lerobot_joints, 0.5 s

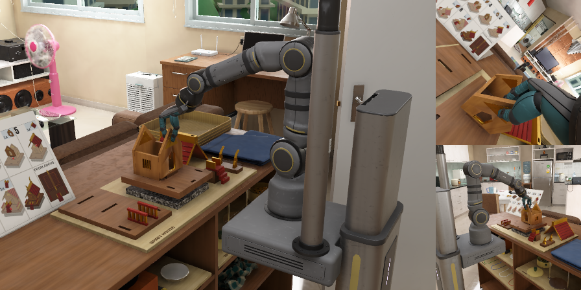R joints 11 -9 11 124 0 27 2, 460 11 195, 2 -1 -100, 100 -3 2, 3, tips 13 28 104, 20 44 105, 6 45 105. Torso joints 539. Base. Camera -419 1183 728, 48 -80 -36, -86 -52 0
{"j1.pos": 10.9, "j2.pos": -8.7, "j3.pos": 10.7, "j4.pos": 124.0, "j5.pos": -0.1, "j6.pos": 26.5, "j7.pos": 1.6, "grip.pos": 4, "thumb_x.pos": 12.6, "thumb_y.pos": 28.5, "thumb_z.pos": 104.4, "index_x.pos": 19.7, "index_y.pos": 44.5, "index_z.pos": 105.4, "middle_x.pos": 5.6, "middle_y.pos": 44.7, "middle_z.pos": 105.5, "t1.pos": 538.7, "forward.pos": 0.0, "left.pos": 0.0, "turn_left.pos": 0.0}

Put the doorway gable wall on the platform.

{"j1.pos": 11.0, "j2.pos": -7.8, "j3.pos": 10.9, "j4.pos": 125.2, "j5.pos": -0.5, "j6.pos": 24.5, "j7.pos": 2.0, "grip.pos": 0, "thumb_x.pos": 13.0, "thumb_y.pos": 39.9, "thumb_z.pos": 100.6, "index_x.pos": 19.3, "index_y.pos": 39.6, "index_z.pos": 103.5, "middle_x.pos": 5.0, "middle_y.pos": 39.6, "middle_z.pos": 103.1, "t1.pos": 538.7, "forward.pos": -0.1, "left.pos": 0.0, "turn_left.pos": 0.0}
